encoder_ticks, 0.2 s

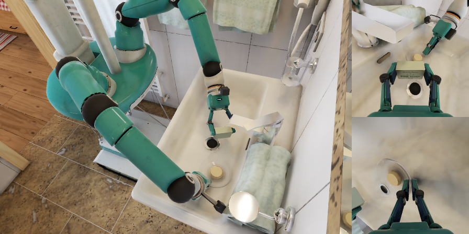R joints 24 62 52 10 64 -12, 622 -328 29, 10 46 -88, -27 -84 -47, 6. L joints -17 64 87 112 28 32, 623 -155 107, 43 -78 -45, -84 -53 11, 59. Torso joints 493. Camera 736 -597 797, -34 51 -79, 90 41 -12
2319,2758,2634,2162,2776,1915,6,1860,2778,3043,3321,2366,2412,59,493

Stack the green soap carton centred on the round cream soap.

2320,2759,2635,2160,2774,1915,0,1815,2856,2954,3366,2368,2363,54,492
